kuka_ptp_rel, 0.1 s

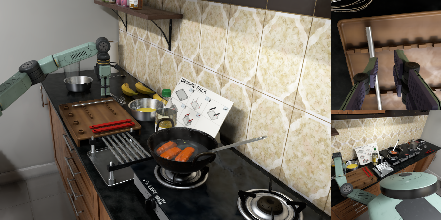R joints -49 107 78 58 83 109 -7, 815 208 124, 0 2 -100, -8 -100 -2, 24. Torso joints 571. Base. Camera 364 -1334 699, 43 81 -39, 89 -46 4

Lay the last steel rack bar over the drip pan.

PTP_REL {A1 0.35, A2 -0.31, A3 0.25, A4 -2.42, A5 0.16, A6 -0.17, A7 0.56}
